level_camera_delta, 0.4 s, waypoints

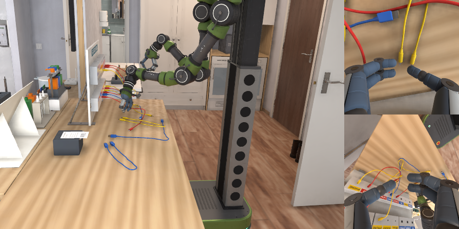R -152 394 2124, -19 94 -29, 84 0 -55, 21, tips 0 -20 129, 12 19 130, -12 18 130. L -254 581 1776, -9 100 2, -29 0 -96, 20, tips 0 19 129, 12 -18 130, -12 -18 130. Base. Camera 1429, 1 31 95, 100 -5 0

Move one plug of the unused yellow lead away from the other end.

R500500500500500500499t500500500i500500500m500500500 L504522503500501500501t500499500i500501500m500501499 B500500500
